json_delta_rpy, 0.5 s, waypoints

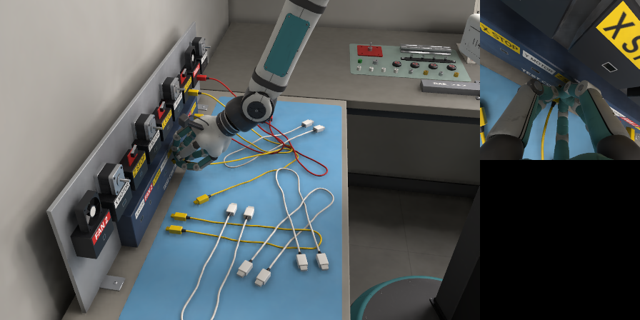R 752 -185 57, 72 -22 -65, -49 -84 -25, 4, tips 0 -7 141, 7 -1 141, 5 8 142, -2 13 144, -10 -9 143. Camera 723 708 688, -10 -80 -59, -99 14 -1

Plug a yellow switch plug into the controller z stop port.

{"arm": {"position": {"x": 7.6, "y": -2.0, "z": 0.2}, "rotation": {"roll": 0.0, "pitch": 0.1, "yaw": 0.6}, "grip": 0.09, "thumb": {"thumb_x": 0.0, "thumb_y": 13.0, "thumb_z": -10.0}, "index": {"index_x": -21.4, "index_y": 6.2, "index_z": -18.1}, "middle": {"middle_x": -15.1, "middle_y": -20.9, "middle_z": -20.0}, "ring": {"ring_x": 12.0, "ring_y": -25.9, "ring_z": -22.0}, "little": {"little_x": 25.3, "little_y": 15.9, "little_z": -22.1}}}
